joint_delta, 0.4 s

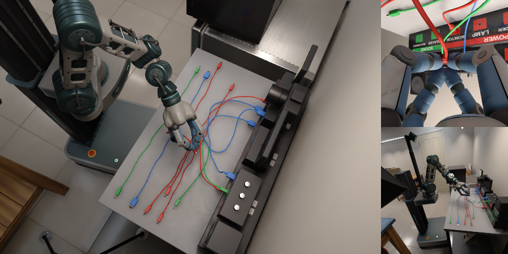R joints 64 -100 14 135 53 11 14, 530 -184 158, 58 -54 -61, 80 22 56, 5, tips 0 -16 155, 17 0 156, 0 8 152, -8 0 152. Torso joints 564. Base. Camera 588 -470 1035, -9 37 -93, 96 27 2

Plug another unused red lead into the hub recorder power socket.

R508546504501385351368495t500533477i453500459m500463467r536500467 B500500500
